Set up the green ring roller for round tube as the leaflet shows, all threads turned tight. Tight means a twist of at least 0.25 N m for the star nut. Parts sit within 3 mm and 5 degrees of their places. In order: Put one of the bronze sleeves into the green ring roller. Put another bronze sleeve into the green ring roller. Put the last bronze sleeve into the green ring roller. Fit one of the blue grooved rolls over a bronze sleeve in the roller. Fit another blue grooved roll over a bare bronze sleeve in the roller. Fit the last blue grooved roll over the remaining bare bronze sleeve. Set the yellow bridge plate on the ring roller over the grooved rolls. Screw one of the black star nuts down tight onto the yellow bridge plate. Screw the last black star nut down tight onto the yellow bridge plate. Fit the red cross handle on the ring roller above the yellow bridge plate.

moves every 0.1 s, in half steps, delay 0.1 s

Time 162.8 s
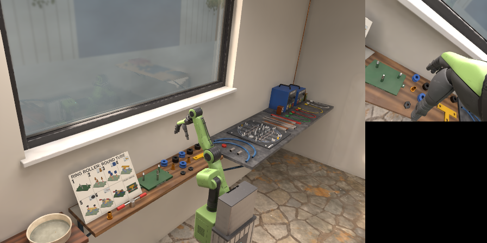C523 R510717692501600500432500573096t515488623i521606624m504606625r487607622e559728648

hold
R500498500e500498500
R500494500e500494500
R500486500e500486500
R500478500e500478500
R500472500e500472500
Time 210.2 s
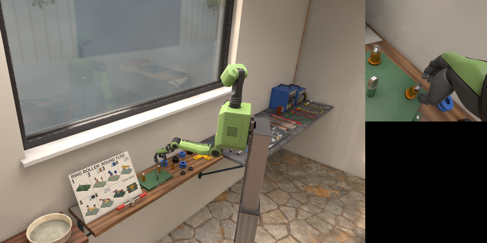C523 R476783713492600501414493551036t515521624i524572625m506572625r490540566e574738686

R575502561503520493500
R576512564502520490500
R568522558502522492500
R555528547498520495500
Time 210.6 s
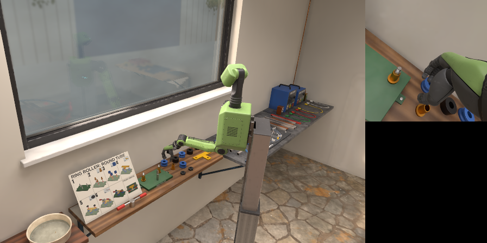C523 R491784725498600503422497562036t515521624i524572625m506572625r490540566e585736695

R537526530497516497500
R521520516496512498500
R510512507
R504504502
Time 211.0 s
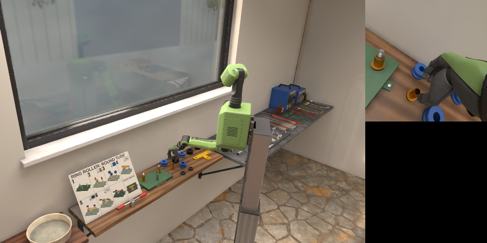C523 R498789731500600501428499570036t515521624i524572625m506572625r490540566e588735697

hold
hold
R500512500500498500500
R500528500500496500500
R500544500498496499500
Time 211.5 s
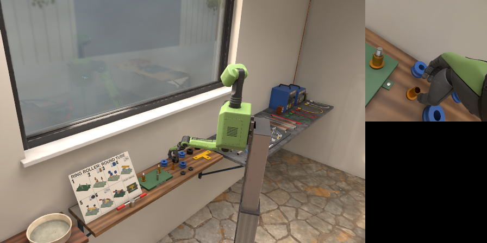C523 R498791731500600501428499570036t515521624i524572625m506572625r490540566e588735697

R498550499498496499500
R498544499500496500500
R500532500500496500500
hold
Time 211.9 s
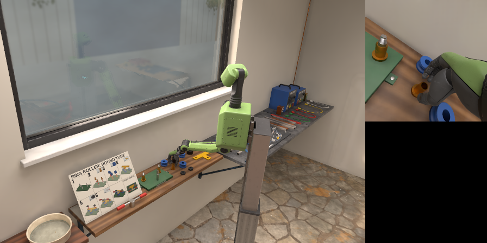C523 R498799731500600500427500568036t515521624i524572625m506572625r490540566e586736695

R500504500
R500500500
Rt500508500i500493500m500492500
Rt500512500i500489500m500489500
Ri500489500m500489500
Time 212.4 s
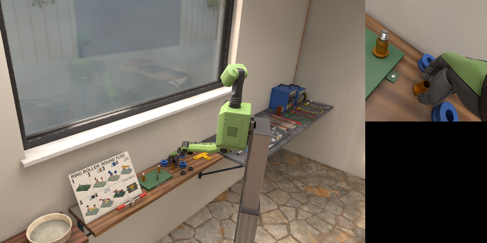C523 R498801731500600500426500567029t515525624i524569625m506569625r490540566e586736695

Rt501506499i499497500m500498499
Rt502516495i498494498m500494497r500500497
Rt503527488i498488495m499489494
Rt503528488i498485494m499487494r500500497
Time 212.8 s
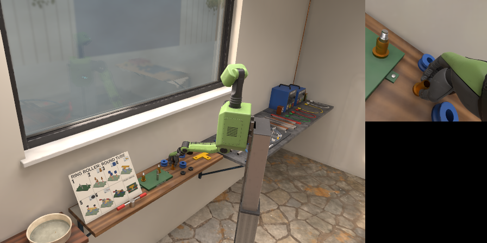C523 R498801731500600500426500567015t515533624i523564625m506563624r490541564e586736695

Ri498484494m499486494r500500497
hold
Rr500500497
Rr500500497
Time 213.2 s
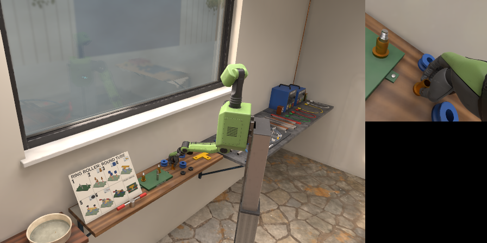C523 R498801731500600500426500567013t516534623i525563625m505561624r490541561e586736695

R500494500503498499500
R500484500503496499500r500501497
R494470493505492498500t502525490m501488495
R489458482505488498500
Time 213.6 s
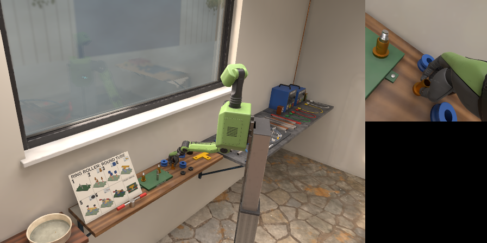C523 R498800731501600501425500566013t516535623i525563625m505561624r490541558e586736695

R479448464505484498500t502524490i497485495r500501499
R469446442503482499500t502523491i496486495m500489495
R458448424500480500500t502521491r500501499
R452452417497478501500t502520492i497487495m499490495
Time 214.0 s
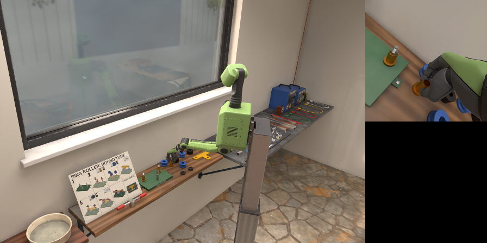C523 R494790725501600504419499558013t515534623i525563625m506562625r490542556e586737693

R451454416497478501500i498487496m499490496
R450454413496476500500t502521492
R449456415497476501500t502522491i497486495m500489495
R446454416497474503500
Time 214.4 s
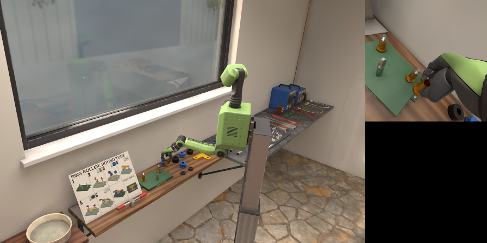C523 R483780706500600502409500542013t515534623i525563625m505561624r490543556e576739680

R449462419497476503500
R453472426497476503500
R464488439497480501500
R478504457499484497500
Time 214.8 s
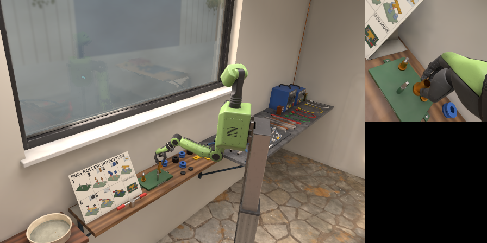C523 R473773690499600500403499526013t515534623i524563625m505561624r490543556e567739670

R491510476500490496500
R498506490499496497500
hold
hold
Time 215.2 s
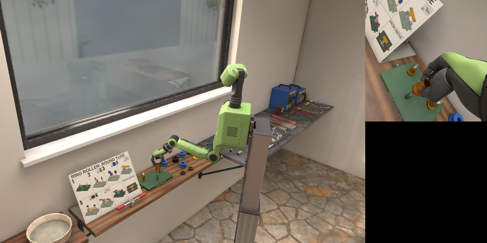C523 R472774686501600500402501520013t515534623i524563625m505561624r490543556e566739668

R503504499500500504500
R503510499503498508500
R504518500504498506500
R504522502503498503500
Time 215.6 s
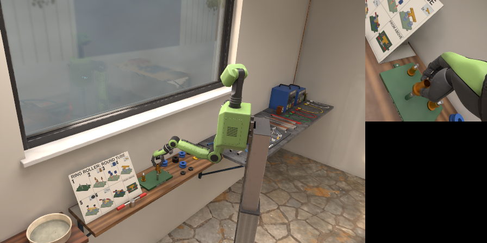C523 R472776686497600501402497520013t515534623i524563625m505561624r490543556e568739667

R502526501501500503500
R500528500
R500536500
R500542500
